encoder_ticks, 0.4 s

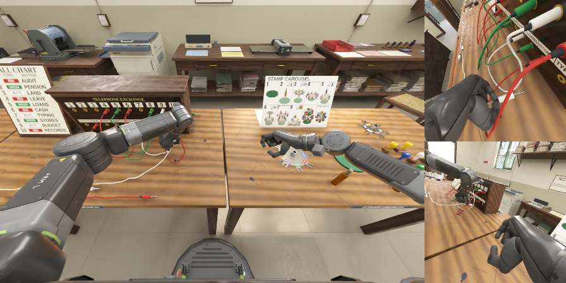R joints 48 71 -59 105 119 -33 -26, 455 -218 156, 1 53 -85, 77 54 34, 7, tips 17 31 106, 18 63 108, 7 44 74, -10 41 66, -21 39 60. L joints 75 24 -85 73 54 -103 152, 559 197 69, 20 -13 -97, 16 -97 16, 0, tips 18 -37 106, 19 -52 108, 7 -45 63, -10 -43 56, -22 -42 51. Torso joints 319. Base. Head 0 46. Camera 84 -2 610, 68 0 -73, 0 -100 0
2595,2851,1377,3245,3406,1678,1752,7,17,31,106,18,63,108,7,44,74,-10,41,66,-21,39,60,2898,2316,1076,2880,2667,876,3774,0,18,-37,106,19,-52,108,7,-45,63,-10,-43,56,-22,-42,51,319,0,0,2048,2049,2569

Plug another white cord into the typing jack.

2595,2851,1377,3246,3406,1678,1752,8,17,31,106,18,63,108,7,44,74,-10,41,66,-21,39,60,2900,2270,1079,2764,2602,967,3744,0,19,-50,99,21,-40,100,7,-45,63,-11,-43,56,-22,-42,51,319,0,0,2048,2049,2569
